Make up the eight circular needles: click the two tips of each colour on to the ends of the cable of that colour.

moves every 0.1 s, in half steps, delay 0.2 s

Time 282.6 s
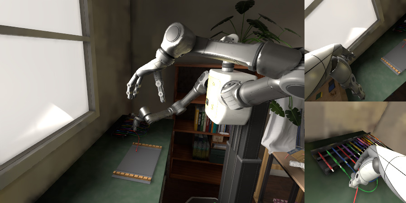C516 R461660584473596492469499595004t517536622i518565624m507547580r489543571e557618610 L495540408500600500593500464104t509510633i525388635m506387635r489387631e592509353

R520498428496436501500
R520500428496436501500
R518502426497436503500e503474530
R518506426497436503500
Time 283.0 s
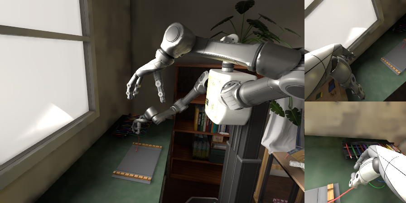C516 R466660568479596480429499570004t517536622i518565624m507547580r489543571e562616618 L495540408500600500593500464104t509510633i525388635m506387635r489387631e592509353

R518508426496436501500
R516510427496436499500
R515512433496444499500
R515514441496458501500e475486500
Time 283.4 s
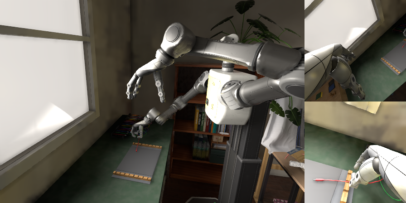C516 R470662549493595470403500523004t517536622i518565624m507547580r489543571e560609623 L495540408500600500593500464104t509510633i525388635m506387635r489387631e592509353

R513514452496476501500
R510512465
R506506482
hold
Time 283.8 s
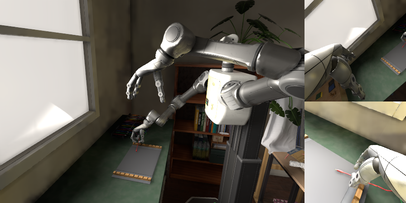C516 R473665538499595468400500503004t517536622i518565624m507547580r489543571e557608622 L495540408500600500593500464104t509510633i525388635m506387635r489387631e592509353

R502500500
hold
hold
R496512481500498500500
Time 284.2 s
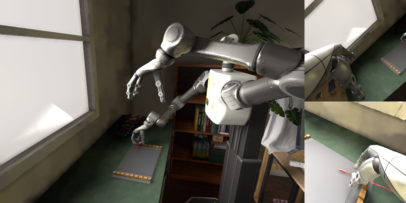C516 R474665537499595467400500503004t517536622i518565624m507547580r489543571e557610621 L495540408500600500593500464104t509510633i525388635m506387635r489387631e592509353

R487530454502494500500
R489534453504492501500
R497526470504492501500
R501520487
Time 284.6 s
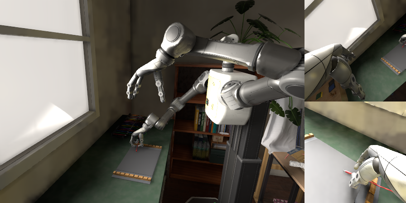C516 R472670530500595468400500500004t517536622i518565624m507547580r489543571e554612616 L495540408500600499593500464104t509510633i525388635m506387635r489387631e592509353

R501514498500498500500
R503508503
hold
R502502501
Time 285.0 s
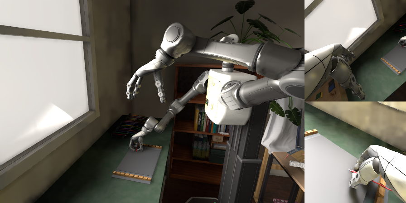C516 R471674528501595470400500497004t517536622i518565624m507547580r489543571e553615612 L495540408500600500593500464104t509510633i525388635m506387635r489387631e592509353

Rt500502500i500498500
Rt501504500i501496500
hold
Rt500504500i500496500
Rt501504501i500496501
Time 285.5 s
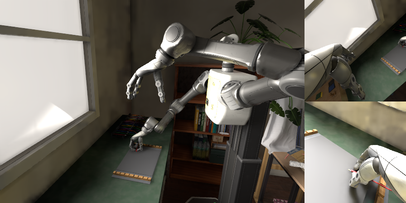C516 R471674528501595470400500497000t518538622i519562623m507547580r489543571e553615612 L495540408500600500593500464104t509510633i525388635m506387635r489387631e592509353

Rt501504501i500496501
Rt501504500i501496500
Rt500502498i500498498
Rt500504497i500496497m500500498r500500498
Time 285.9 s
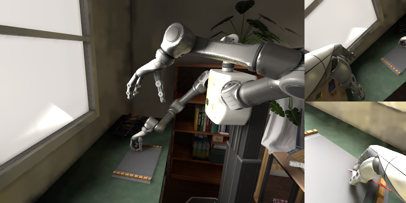C516 R471674528501595470400500497000t518542623i519558624m507547580r489543571e553615612 L495540408500600500593500464104t509510633i525388635m506387635r489387631e592509353

Rt500504498m500500497r500500497
R500498502t501506499i501496499m500500497r500500497
R502490501m500500497r500501497e493492504
R502482501m500500497e492488508
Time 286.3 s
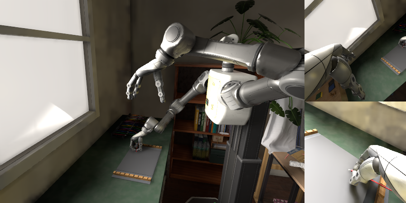C516 R471674528501595470400500497000t518542622i519558623m507547577r489543569e553615612 L495540408500600500593500464104t509510633i525388635m506387635r489387631e592509353

R500472502t500505498i500495498r500501498
R502472501t500504498m500500497r500501497
R502484501
R502494501i501496498m500501498
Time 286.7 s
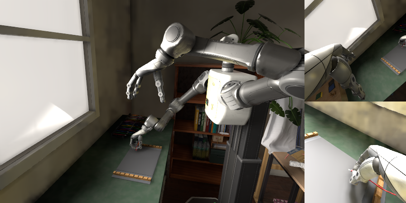C516 R471670528501595470400500497000t518543623i519558624m507547574r489545566e552613613 L495540408500600500593500464104t509510633i525388635m506387635r489387631e592509353

Rm500501498r500500499
hold
R501494506500502500500
R505482521500508500500
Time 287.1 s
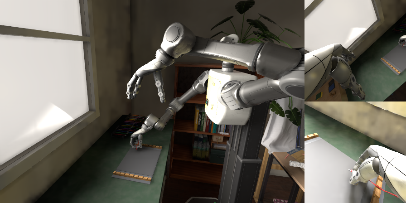C516 R472669528501595470400500497000t518542623i520558624m507548571r489545563e551612614 L495540408500600500593500464104t509510633i525388635m506387635r489387631e592509353

R510472537500518500500
R513470546500534500500
R513472555500548500500t501506498i501495498e531518501
R514478560502556500500t501507497i501495497m500500499r500501498e531524493
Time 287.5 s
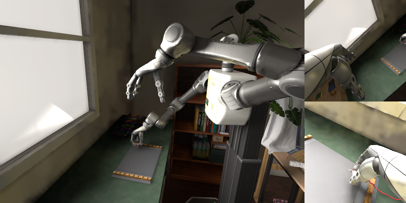C516 R472665533498595470400500508000t518542623i520558624m507548571r489545563e554612616 L495540408500600500593500464104t509510633i525388635m506387635r489387631e592509353

R511484567504562499500t501508497i501494497m500501498e527528485
R508490570502564500500t501509496i501492496r500501498e524530480
R506496570502564500500t501510496i501491495m500500498e519528475
R504504571504564499500t501510496e511528469
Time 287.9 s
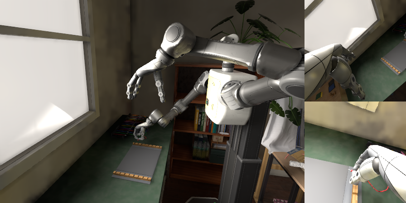C516 R474661547486596474413500549000t518543623i520558624m507548569r489546561e561617616 L495540408500600500593500464104t509510633i525388635m506387635r489387631e592509353

R500508570504564499500t501510496e504526464
R495516567501564498500t501510495e496526458
R486522563501564498500t501510495e484522450
R476530555503564497500e470520441
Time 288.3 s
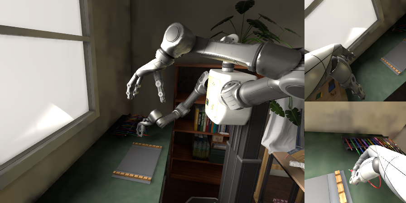C516 R474662563476596484445501583000t518543623i519558624m507548568r489546561e565622610 L495540408500600500593500464104t509510633i525388635m506387635r489387631e592509353

R464534547503564497500e455514430
R451534538502564500500e441506421
R445528527502560500500e428494418
R447516518501548498500e428484428
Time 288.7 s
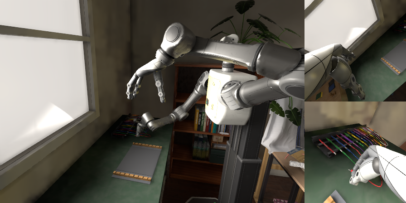C516 R467668575474596497490501599000t518543622i519558624m507548568r489546561e560627599 L495540408500600500593500464104t509510633i525388635m506387635r489387631e592510353

R452504513500534500500e436476447
R461498511500518502500
R473496508
R487496505t501510496m500501500
